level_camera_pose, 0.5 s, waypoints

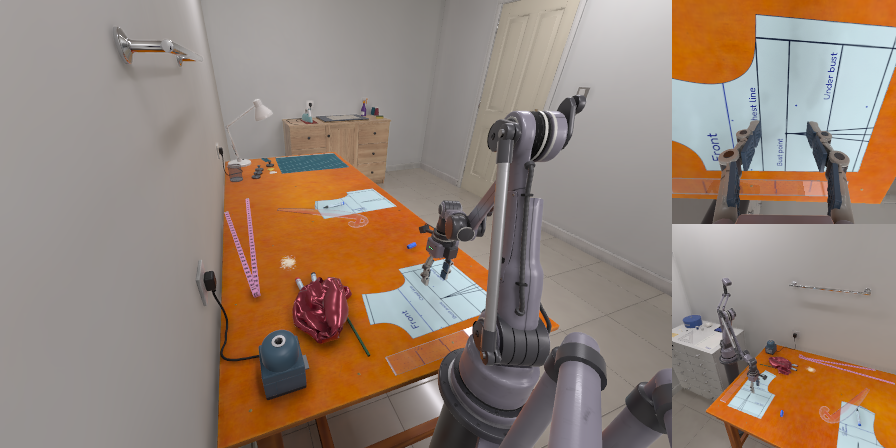R 312 571 680, 0 100 1, 93 -1 36, 60. Camera 633, 0 49 87, 100 0 0
R578643420500600501593499536060

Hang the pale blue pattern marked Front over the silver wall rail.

R578654420
